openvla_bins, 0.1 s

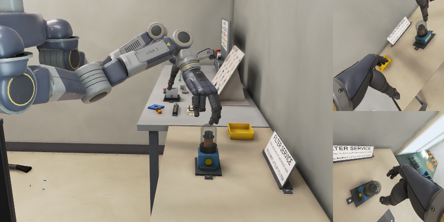R 115 16 1048, 0 96 28, 51 24 -82, 67, tips 15 6 124, 24 88 125, 6 88 125, -10 40 66, -21 39 60. L 66 -85 1329, 0 96 28, -91 -11 39, 96, tips 15 12 123, 21 -106 124, 4 -106 125, -13 -107 122, -28 -104 102. Base. Camera 491, -1 -96 -28

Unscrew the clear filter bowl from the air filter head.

132 129 133 128 135 128 180 128 128 128 128 128 128 128 128 128 128 128 128 128 128 128 128 128 128 128 128 128 255 128 128 128 128 128 128 128 128 128 128 128 128 128 128 128 128 128 128
